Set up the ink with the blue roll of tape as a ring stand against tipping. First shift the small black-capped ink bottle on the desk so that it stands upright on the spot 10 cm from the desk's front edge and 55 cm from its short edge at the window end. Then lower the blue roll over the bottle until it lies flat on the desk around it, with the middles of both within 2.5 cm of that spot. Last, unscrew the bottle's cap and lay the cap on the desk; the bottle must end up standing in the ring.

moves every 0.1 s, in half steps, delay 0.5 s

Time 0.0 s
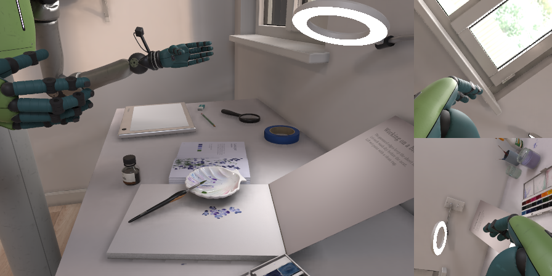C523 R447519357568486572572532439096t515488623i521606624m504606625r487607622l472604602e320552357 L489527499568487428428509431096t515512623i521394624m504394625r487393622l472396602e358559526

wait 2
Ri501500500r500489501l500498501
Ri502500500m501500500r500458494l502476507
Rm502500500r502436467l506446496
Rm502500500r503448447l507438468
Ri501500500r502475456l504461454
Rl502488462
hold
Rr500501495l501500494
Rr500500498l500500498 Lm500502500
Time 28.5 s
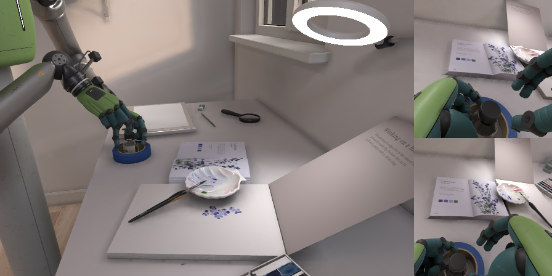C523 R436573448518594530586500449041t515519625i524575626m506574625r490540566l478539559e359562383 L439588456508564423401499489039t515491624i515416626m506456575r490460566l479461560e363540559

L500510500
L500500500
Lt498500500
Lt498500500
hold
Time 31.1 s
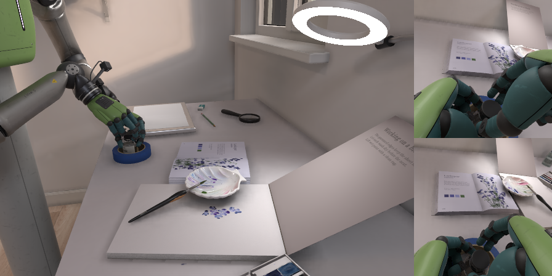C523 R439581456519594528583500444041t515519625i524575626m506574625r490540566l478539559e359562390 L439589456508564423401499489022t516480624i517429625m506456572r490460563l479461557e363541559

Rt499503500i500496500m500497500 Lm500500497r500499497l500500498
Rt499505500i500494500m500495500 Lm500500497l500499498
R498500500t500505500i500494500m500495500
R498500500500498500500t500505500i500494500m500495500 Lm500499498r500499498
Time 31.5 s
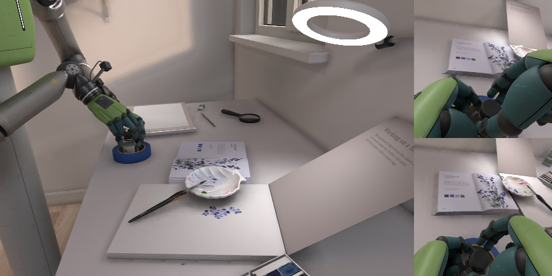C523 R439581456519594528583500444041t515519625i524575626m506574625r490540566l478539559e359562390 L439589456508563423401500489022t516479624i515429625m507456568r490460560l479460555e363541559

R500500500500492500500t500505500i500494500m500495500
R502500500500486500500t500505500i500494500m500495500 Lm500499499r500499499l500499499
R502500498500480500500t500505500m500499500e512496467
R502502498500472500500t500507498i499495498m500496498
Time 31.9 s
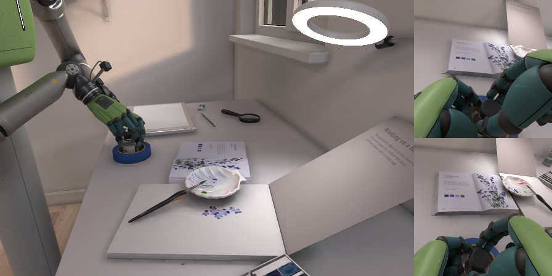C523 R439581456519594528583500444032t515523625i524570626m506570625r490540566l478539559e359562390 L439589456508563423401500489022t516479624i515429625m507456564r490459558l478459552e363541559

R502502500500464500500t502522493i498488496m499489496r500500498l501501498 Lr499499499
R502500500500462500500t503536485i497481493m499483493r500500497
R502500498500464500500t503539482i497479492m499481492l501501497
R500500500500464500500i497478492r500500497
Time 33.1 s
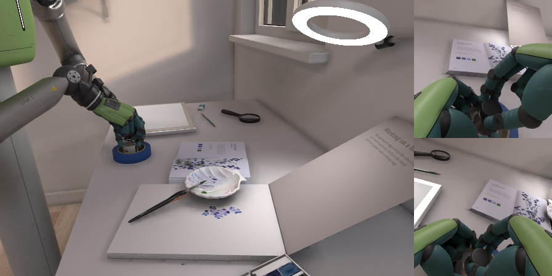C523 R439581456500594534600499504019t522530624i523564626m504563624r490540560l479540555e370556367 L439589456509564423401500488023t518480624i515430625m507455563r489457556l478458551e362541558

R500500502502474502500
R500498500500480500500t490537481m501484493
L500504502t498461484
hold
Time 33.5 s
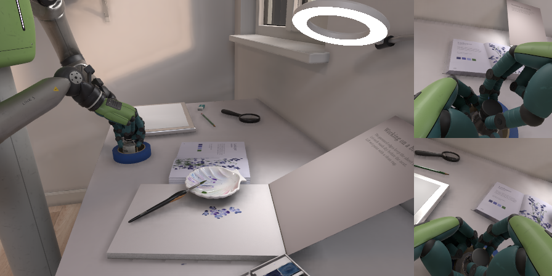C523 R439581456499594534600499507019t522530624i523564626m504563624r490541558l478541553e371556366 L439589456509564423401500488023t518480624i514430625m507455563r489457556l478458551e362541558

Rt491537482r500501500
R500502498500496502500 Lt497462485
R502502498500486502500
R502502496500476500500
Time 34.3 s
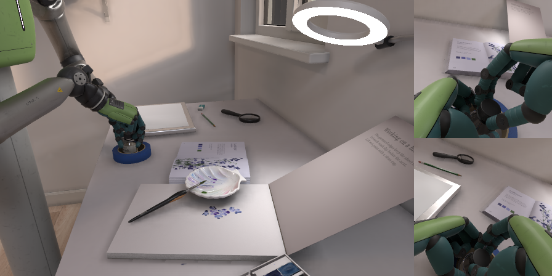C523 R439581456492594534597500523019t519530624i523564625m504564625r490543556l478542551e375553361 L439590456509564423401500488020t518478624i515431625m507455563r489457556l478458551e362541558

Rt492536482i497480492m501480491 Li507537482
R502504494498498500500
R502504494498486500500
R504504494498476500500
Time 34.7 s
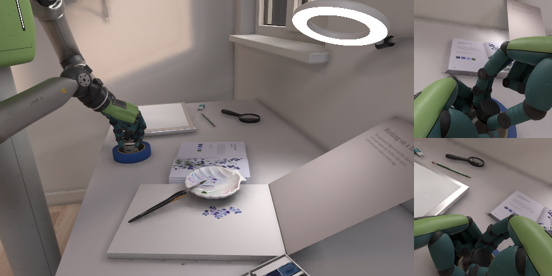C523 R439581457490594533595499531020t516530624i524564625m504565625r490543556l478542551e377551360 L439590456509564423401499488016t517476623i515434624m507455562r489457556l478458551e362542558

R504504492498482500500
hold
hold
Rt498536483m500481491
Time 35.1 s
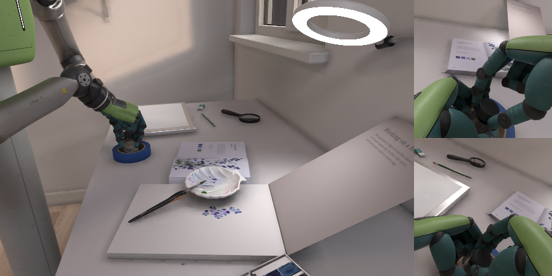C523 R439581457489594533594499535020t516530624i523564625m506565625r490543556l478542551e378550359 L439589455509564423401499488016t517475624i515435625m507455562r489457556l478458551e362542558

R500500500500500500500
hold
Rt499536483m498482492
hold
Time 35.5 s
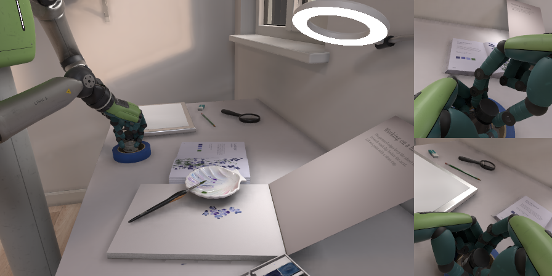C523 R439581456486594532591499542020t511530624i524565625m506565625r490543556l478542551e380548357 L439589456509564423401499488016t517475624i515435625m507454562r489457556l478458551e362542558

Rt500531487i497482493m498485493
Rt499514496i499492498m500493498
Rt500499500i500501500m501500500 Lt496462484
Rt499499500m501501500
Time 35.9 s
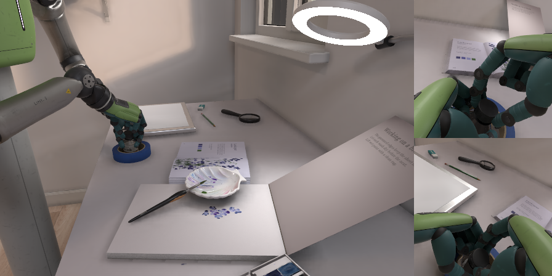C523 R439581457486594532591499541020t511530624i524564625m508565625r490543556l478542551e380549357 L439589456509564423401500488016t516475624i515435625m507454561r489457556l478458551e362542558

Rt498499500i500501500m501502500
Rt499498500i499501500m501503500
Rt500495500i499503500m501505500
Rt502491500i499508499m500508500r500498504l500500503
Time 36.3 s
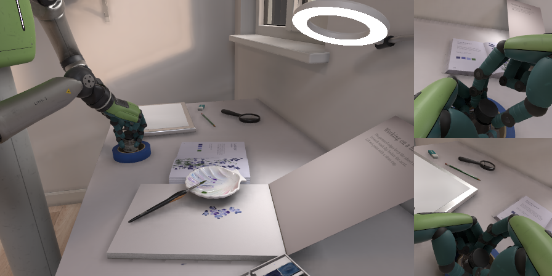C523 R439581457486594532591499542022t512529624i524566626m507566626r490543556l478542551e380549357 L439589456509564423401500488016t515476624i515436625m507454562r489457556l478458551e362541558

Rt503493500i500508499m499505500r500499504l501498505 Lt502461484i506534483
Rt504496500i500504499r500497504l500499503
Ri500501500r500499505l501498505
Rt502500500r500499505
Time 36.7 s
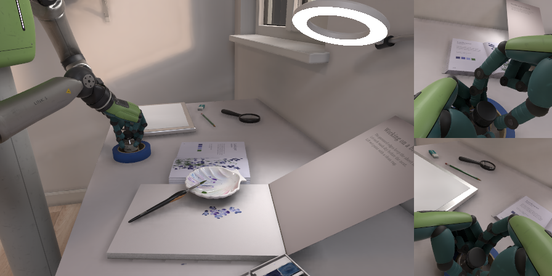C523 R439581456486594532591499542028t510526624i524569626m508569626r490543556l478542551e380548357 L439589456508564423401499489016t512476623i516437624m506454562r489457556l478458551e363541559

Rm499500500
Ri500501501l500500502
Rr500500501
Lt504461484
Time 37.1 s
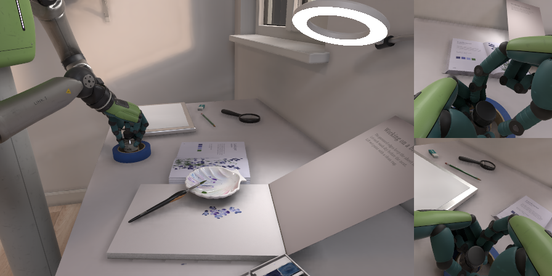C523 R439581456486594532591499542039t514519624i524574625m507574626r490540561l478540555e380548357 L439589456508563423401499489016t512476623i516437625m506454562r489457556l478458551e363541559

R500502500500514500500
R498504500500534502500i501501500
R496504502500552502500
R498502504500562500500
R496500506498568498500i500502500e446540577
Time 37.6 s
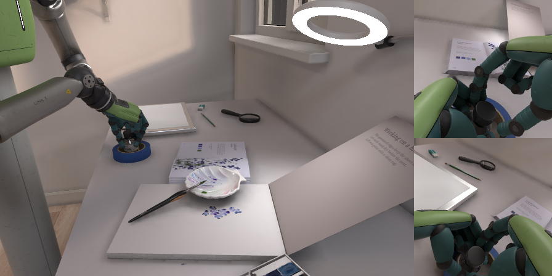C523 R439581456486594532591499542039t515519624i523573626m506574626r490540565l478539559e380548357 L439589456508563423401499489016t512476623i516437625m506454562r489457556l478458551e363541559

R496500506498572500500i500503500e451534588
R496502508500572500500e455526594
R495502510500570500500t503500501i499500500e463518596
R496502508500562500500e474510587
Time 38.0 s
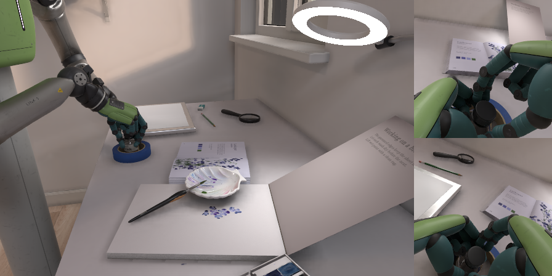C523 R439581457497594535600500508039t515519624i524573625m506574626r490540566l478539559e370556367 L439589456508564423401499489016t513476623i516437625m506454562r489457556l478458551e363541559

R496502506500552500500t503497501e491502566 Lt505461484
R498502502498534500500i500499500e504500536
hold
Rt501496501
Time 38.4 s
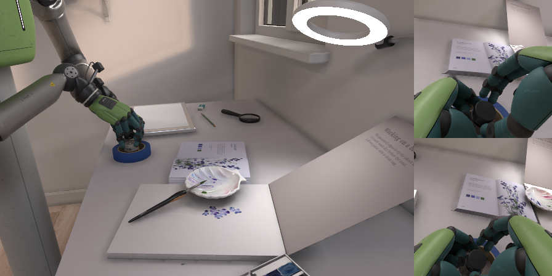C523 R438581458515594531590500456037t513522624i524575626m506574626r490540566l478539559e361562386 L439589456508563423401499489016t513476623i516437625m506454562r489457556l478458551e363541559

hold
Rt501500500i500498500m500497500
R498502504t500506500i500495500m500494500
Rt500507500i500495500
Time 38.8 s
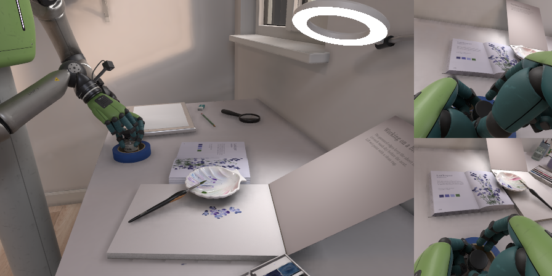C523 R438581458523594526576500435038t515521624i523574626m506574626r490540566l478539559e360562395 L439589456508563423401499489015t514476624i516437625m506454562r489457556l478458551e363541559

R498502502500498500500t500506500i500495500m500494500
R500502500500494500500t500500499i500495500m500494500 Lt505460483i505533484
R502502500500486500500i500495500m500494500
R502500498500480500500i500494500m500499500
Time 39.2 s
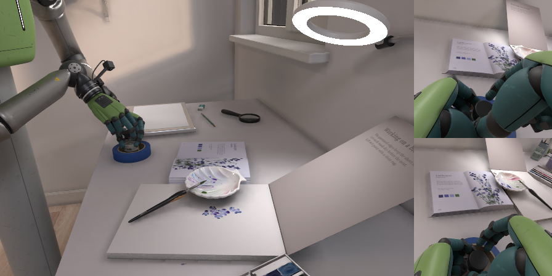C523 R438581458522594526576500435034t515522625i523572626m506571626r490540566l478539559e360562395 L439589456508563423401500489015t514476624i516437625m506454562r489457556l478458551e363541559

R500500498500474500500t500515497i500495499m500495498
R500500498500466500500t502530491i498489496m500489495r500500498l500500498
R502500500500464500500t503541482i497482492m499482491r500500497l501500497
R502500498500464500500i497480492e521490449
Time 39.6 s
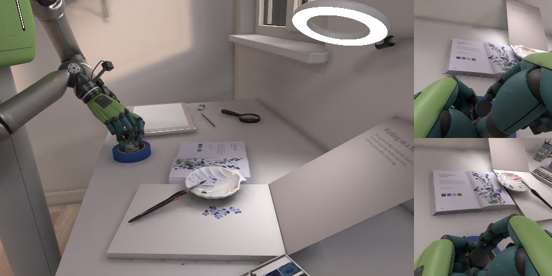C523 R438582458521594527580500439025t515525624i524566626m506564626r490540566l478539559e360562393 L439589456508564423401500489015t514476623i517437625m506454562r489457556l478458551e363541559

R502498498500462500500t502538482i497478492m499481491r500500497l501501497e525488447
R502498498500464500500t501537482r500500497e523488451
R502498500500476500500t499537483l500500498
Rt498538482m501483492r500500497l500500498
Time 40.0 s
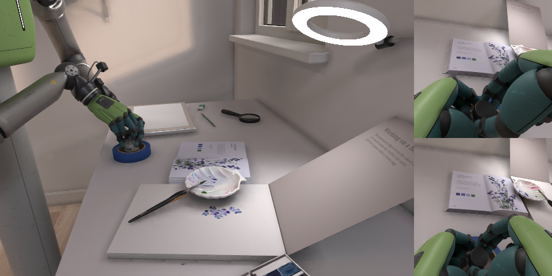C523 R438582458514594531591500459021t517529624i523566626m506563625r490540564l479539558e362562384 L439590456509564423401500489015t515475623i517437625m506454562r489457556l478458551e362541559

hold
Rt496538482r500501497l500501498
hold
hold
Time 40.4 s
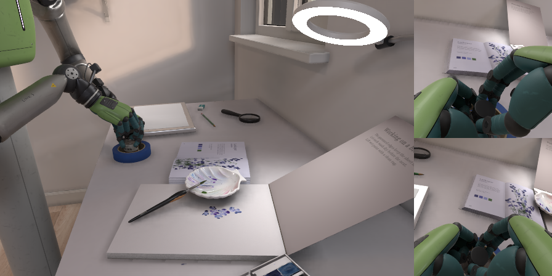C523 R438582458506594533598500482019t520530624i522566625m504562624r490540561l479540555e367559375 L439590456509564423401499488014t517475623i517438625m507454561r489457556l478458551e362541559

Rt495538482r499501499l500501498
hold
hold
R500498500500486500500t493536484i499481493m499485493r500502499
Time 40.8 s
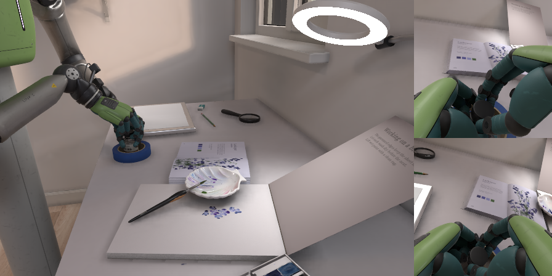C523 R438582458506594533598500483020t520529624i522566625m506562625r491540558l479541552e367559375 L439590456509564424401500488013t517475623i517438625m507454561r489457556l478458551e362541559

R502498500500474500500t492531487i500483494m500488495
R502498500502466500500t490527489i500485495m500490496
R502498500502462500500t489525491i499486496
R502498500500460498500t488523491i498488496m500491496 Lt500463484i504528486
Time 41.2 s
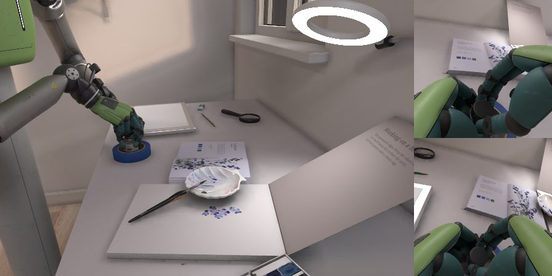C523 R438582458506594533598500482020t520529624i522566625m506562625r490541557l478542551e367559375 L439590456509564424401500488013t517475623i517438625m507454561r489457556l478458551e362541558

R502498500500456498500t488521493m500492497
R500500500500456500500t487520493i499488497m501492497
R500500500500458500500t487518494e544466460
R500500500500462500500i500488497 Lt495465484i506528485
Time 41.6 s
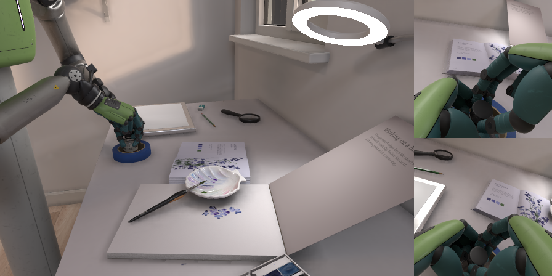C523 R438582458498594534600500505020t520529624i524566626m506562625r490543556l478542551e371556368 L439589456509564424401500488010t521473623i518441624m507454560r489457556l478458551e362541558

R500500500502468500500t485516494m501493497
R498500502502480500500 Lt493466484
Rm500495498
Rt485515495m500496499
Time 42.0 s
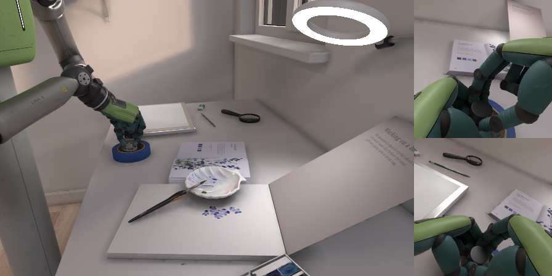C523 R439581458488594532594500534019t524531624i523568626m506562625r490543556l478542551e380550360 L439589456510564424401500487008t524471623i516441624m507455559r489457556l478458551e361542558

Lt491466485
R498500502500498500500t486514495i500488497 Lt490469487i505525488
R498500502500510500500t486513495 Lt488475490i503519492m500500503
R496500502500522498500t487512496i500489497m501497498 L500502500t487479493i503514495
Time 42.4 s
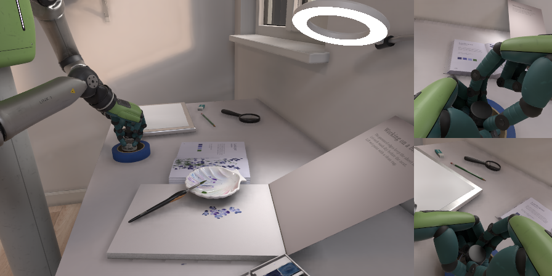C523 R439581458484594531589500546019t523531624i523569626m506561625r490543556l478542551e383547357 L439589456510564423401500487008t524471623i516442623m507455559r489457556l478458551e361541558

R496500502500532498500t488511496 L500500500t486482494i502511496
R498500500500538500500 Lt488484495i502509497
R498500500500540500500i499491498 L502500500t490486495i501507497
R500500500500542498500t491511496i499490497e468526538 L500500500t491487496i501506498
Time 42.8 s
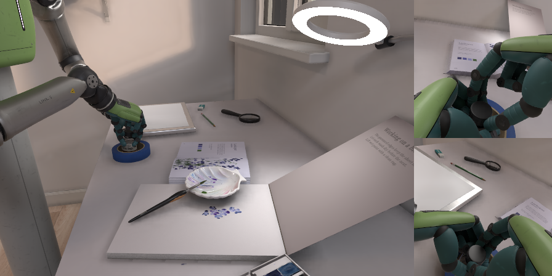C523 R439581458485594531591500542019t522531624i524569626m506561625r490543556l478542551e382548357 L439589456510563423401500487008t523471623i516442624m507455559r489457556l478458551e361541558

R500500500500538498500t493511497 Li501505498
R500500498500532498500 Lt493488497i500504499
R502502498498520500500i498492498 Li500503499
Lt495488497m500501502
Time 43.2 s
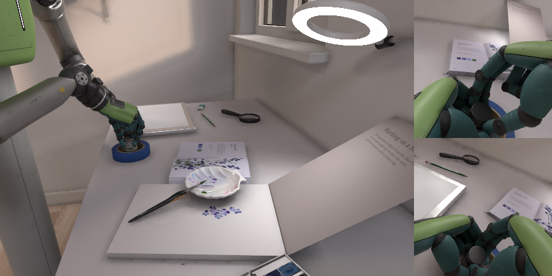C523 R438581458494594534599500517020t517530624i525568626m507563625r490543556l478542551e374554364 L439589456509564423401500488011t518473624i517442624m506454560r489457556l478458551e362541558

hold
R502502498500500498500
Rt499512497 Lt496489497
Rt500513496i499491497m499495498 Lt497492498i500502499
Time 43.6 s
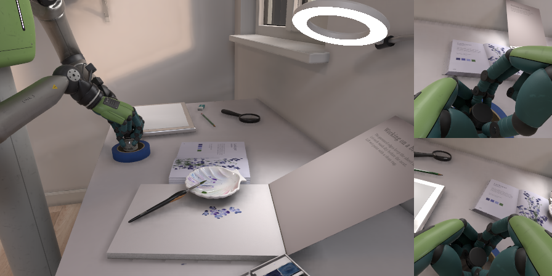C523 R438581458502594535600501494021t513529624i525566625m507563625r490543556l478542551e369558371 L439588456509563423401500488012t515474624i516442624m506454561r489457556l478458551e362541559

Rt500514496 L500502502t499497500i500501500m500500501
Rt500515496m499494498 L500502504t500501500i500499500
L498500506t500501500i500499500
L498498506t500502500i500498500
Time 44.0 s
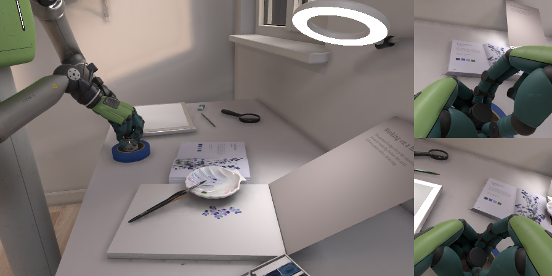C523 R438581458502594535600501494021t513529624i524566625m507563625r490543556l478542551e369558371 L439588456509563423401500489012t515474624i516442624m506454561r489457556l478458551e362541559

L500498506t500502500i500498500
Rt502515496 L500496504t500505500i500492500m500501503r500501502l500501501
Lt499512500i499483501m500501505r501503503l500500503
R500500500 Lt500516500i499475500m500503508r500502506l500501503
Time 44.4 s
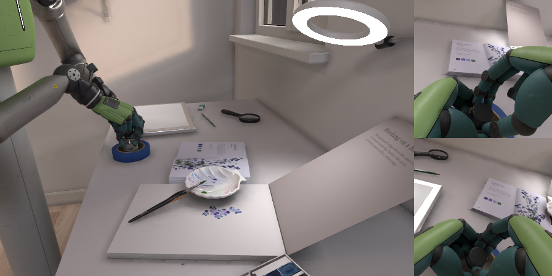C523 R438581458502594534600501494020t513529624i525566625m506563625r490543556l478542551e369558371 L439588456509564423401500489015t515476624i516439624m506453562r489457556l478458551e363540559

R500496498 L502500502t500510500i499484500m500502507r500501504l501502506
R500494494 Lt500504500i499494500m500501507r500500503
R503494488t504515496i498491497 Lt500499500r500500502l500500503
R505496484 Lr500500502l500500502
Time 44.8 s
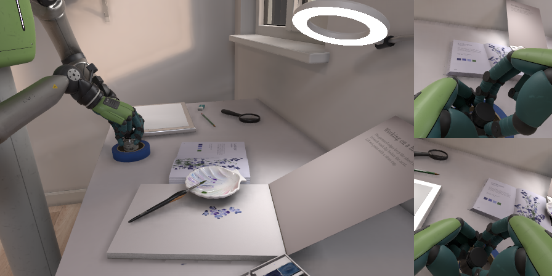C523 R438581458502594534600500494020t513529624i525566625m506563625r490543556l478542551e369558371 L438588457508564423401499489024t515482624i516430625m506454564r490459557l478459552e363540560

R505498482 Lr500500502
R505500484 Lm500500501r500500502
R503504490 Lr500500502l501500501
R502506494 Lr500500502
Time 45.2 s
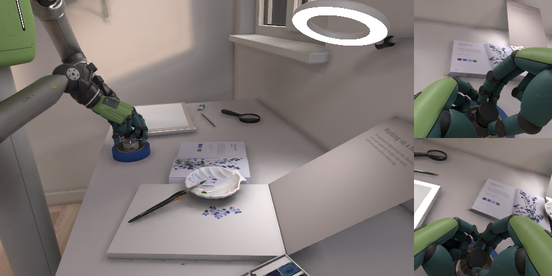C523 R438581456502594534600500494021t513529624i525566625m506563625r490543556l478542551e369557370 L439588457508564423401499489041t515491624i515415625m506456573r490460562l478461558e363540560

hold
R500502500
hold
hold
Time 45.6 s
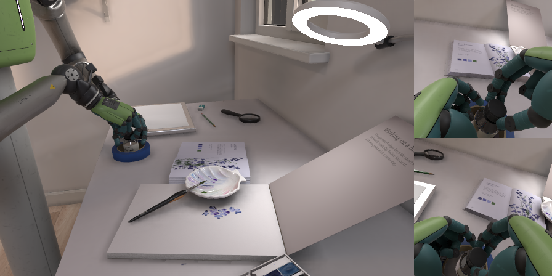C523 R439581453502594534600500494021t515528624i525566625m506562625r490543556l478542551e369557367 L439588457508564423401499489040t515491624i515416625m506456574r490460565l478461559e363540560

hold
Rt503516496i498490498
hold
R500500500498500502500
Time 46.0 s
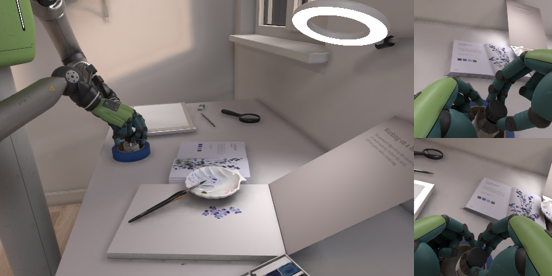C523 R439581453502594534600500494021t515528624i525566625m506562625r490543556l478542551e368557367 L439588457508564423401499489040t515491624i515416625m506456574r490460566l479461560e363540560

hold
R502500500498500504500
R502500500498500504500
R502500500498500504500
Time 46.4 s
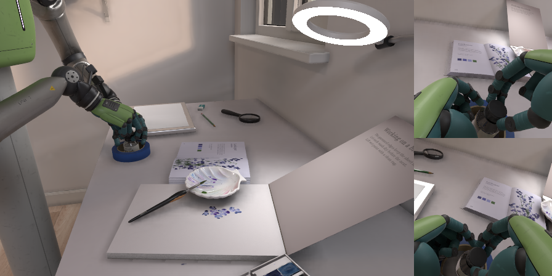C523 R439581453502594534600500494021t515529624i525566625m506562625r490543556l478542551e368557367 L439588457508564423401499489040t515491624i515416625m506456574r490460566l479461560e363540560

R500500500498500504500
R502500500t503515496i497489497
R502500498498500502500
R502500498496500504500
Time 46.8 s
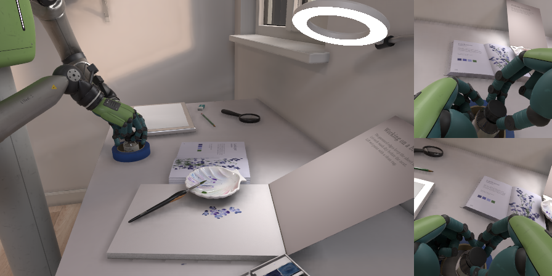C523 R440581453500595533600502494021t516529624i525566626m506562625r490543556l478542551e370557368 L439588457508564423401499489040t515491624i515416625m506456574r490460566l479461560e363540560

hold
R500500500498500504500
R500500500498500504500
R502500500498500504500
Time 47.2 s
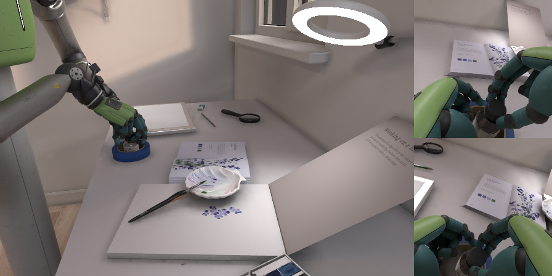C523 R440581453498595531600504494021t516529624i524566626m506562625r490543556l478542551e371556368 L439588457508564423401499489040t515491624i515416625m506456574r490460566l479461560e363540560

R502502500t500516495m500496498
R500506500
R500500500
hold
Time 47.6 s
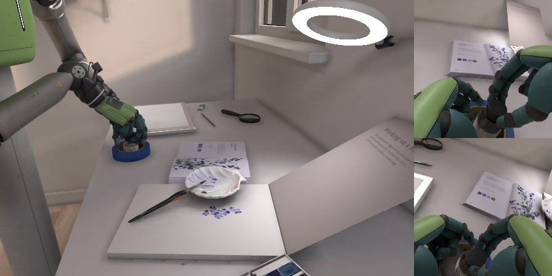C523 R440581453496596529600507493021t517528624i523566626m506562625r490543556l478542551e372556370 L439588457508564423401499489040t515491624i515416625m506456574r490460566l479461560e363540560

R500500500
hold
hold
hold
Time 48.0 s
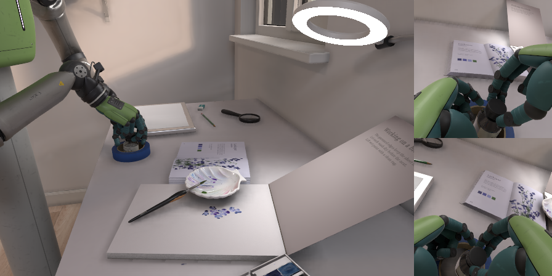C523 R440581453495596529600508494021t516529624i523567626m506562625r490543556l478542551e373556370 L439588457508564423401499489040t515491624i515416625m506456574r490460566l479461560e363540560

Rt501513497i499490497m500496499
Rt500505499i500496499m500498500
Rt500499500i500501500m500501500
hold
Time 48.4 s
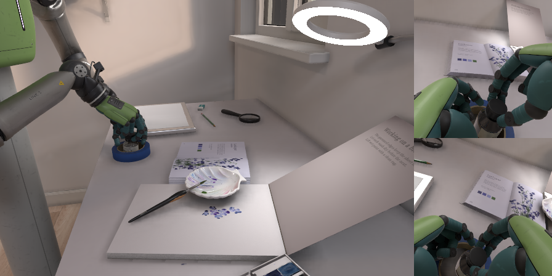C523 R440581453495596529600508493021t516529624i523566626m506562625r490543556l478542551e373556370 L439588457508564423401499489040t515491624i515416625m506456574r490460566l479461560e363540560

Rt500499500i499502500m500502500
Rt500498500i500502500m500503500
Rt500496500i500505500m500506500
Rt500492500i500507500m500510500r500499502l500499501
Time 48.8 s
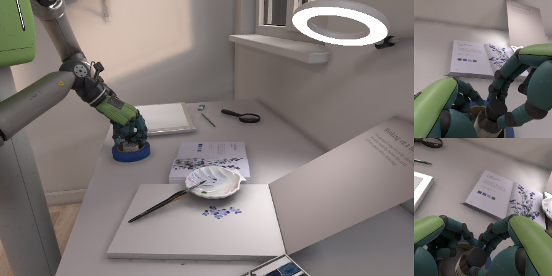C523 R440581453495596529599508493022t516527625i524567626m506563625r490543556l478542551e373556370 L439588457508564423401499489040t515491624i515416625m506456574r490460566l479461560e363540560

Rt499494500i500505500r500498506l500498505
Rr500498505l500498504
Rm500502500r500497505l501499506
Rr500498503
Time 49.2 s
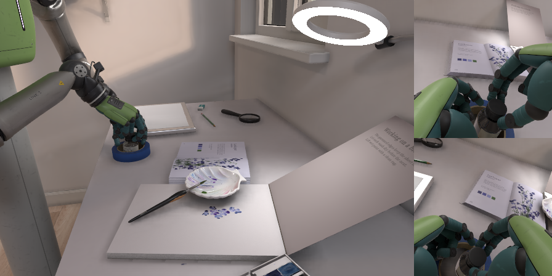C523 R440581453495596529599508493028t516525625i523570626m506566625r490543556l478542551e373556370 L439588457508564423401499489040t515491624i515416625m506456574r490460566l479461560e363540560

Rr500499503l501500504
R500498500l500500502
Rr500500502
Rr500501501
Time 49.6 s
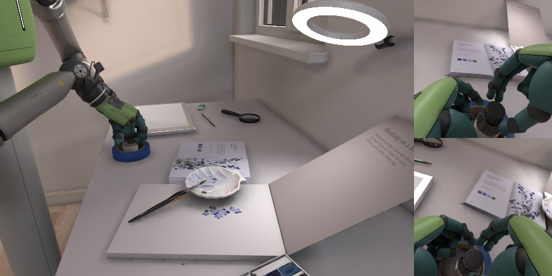C523 R440581453495596529599508493041t515519625i523575626m506574625r490540561l478540555e373556370 L439588457508564423401499489040t515491624i515416625m506456574r490460566l479461560e363540560

Rr500501501
R500500502500504500500r500501501
R498498502500512498500
R498500502500520496500
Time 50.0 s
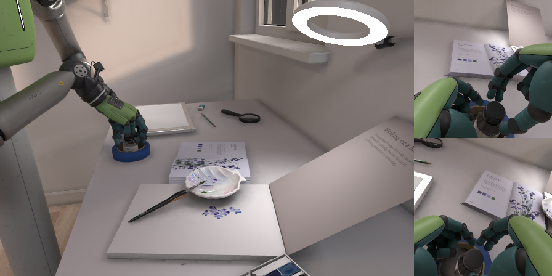C523 R440581453495596529599508493041t515519625i523575626m506575625r490539565l478539559e373556370 L439588457508564423401499489040t515491624i515416625m506456574r490460566l479461560e363540560

R498500502500524496500
R496502502502528496500
R496500504502530494500
R496502504500532494500
R498502504500532494500e484508533
